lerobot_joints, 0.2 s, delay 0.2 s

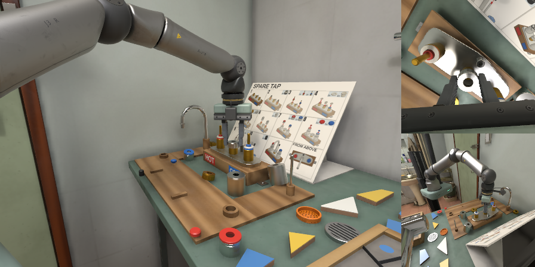R joints -18 60 -43 64 40 69 140, 705 -31 91, 0 0 -100, 29 -96 0, 36. Torso joints 461. Base. Camera 76 -345 285, 80 56 -23, 56 -82 -4
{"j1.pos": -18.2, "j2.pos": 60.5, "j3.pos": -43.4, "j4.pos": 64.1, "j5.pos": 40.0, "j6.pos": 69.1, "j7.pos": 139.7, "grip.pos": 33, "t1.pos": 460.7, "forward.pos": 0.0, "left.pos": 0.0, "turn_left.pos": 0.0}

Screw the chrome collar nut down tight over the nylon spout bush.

{"j1.pos": -18.9, "j2.pos": 61.2, "j3.pos": -45.3, "j4.pos": 63.9, "j5.pos": 41.7, "j6.pos": 69.9, "j7.pos": 151.8, "grip.pos": 42, "t1.pos": 460.9, "forward.pos": -0.1, "left.pos": -0.2, "turn_left.pos": 0.0}
